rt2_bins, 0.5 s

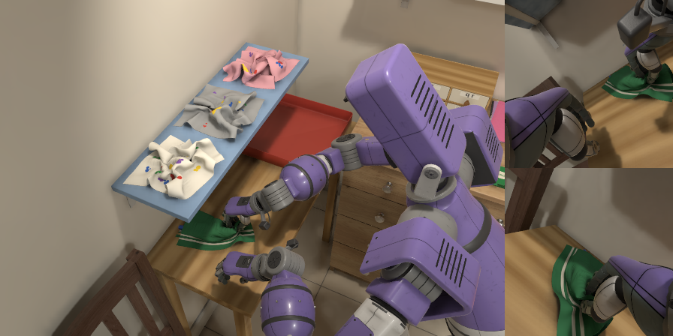R 574 50 28, 10 2 -99, 99 9 11, 2, tips 17 42 122, 21 59 125, 4 59 124, -13 57 122. L 483 215 68, 20 2 -98, -98 -7 -20, 24, tips 15 -28 124, 21 -66 125, 4 -66 125, -12 -67 122. Base. Camera 117 732 1168, 34 -59 -73, -89 -46 -4

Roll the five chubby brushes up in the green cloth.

0 128 128 128 128 128 128 171 127 110 132 128 139 129 128 134 130 128 135 128 128 128 128 128 128 128 193 128 128 128 128 128 128 128 128 128 128 128 128 128 128 128
